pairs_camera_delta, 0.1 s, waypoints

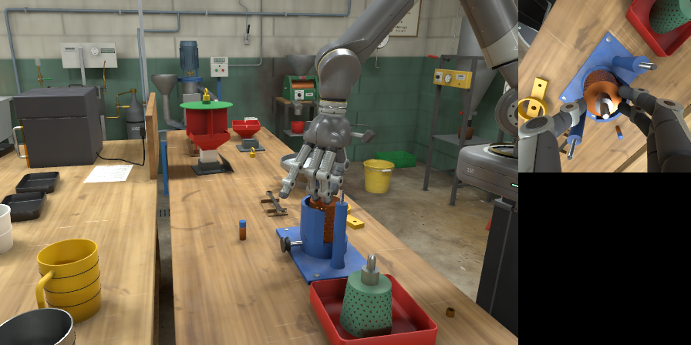R 151 39 944, -7 97 23, -65 14 -75, 53, tips 0 -43 175, 30 32 178, 0 33 178, -30 115 165. Camera 486, 0 -95 -30

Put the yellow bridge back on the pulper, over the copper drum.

position x=+0 y=-10 z=-3 rotation rx=+0.0 ry=-0.2 rz=-0.1 grip=-7 thumb thumb_x=+0 thumb_y=+8 thumb_z=+1 index index_x=+0 index_y=+1 index_z=+0 ring ring_x=+0 ring_y=+9 ring_z=-8
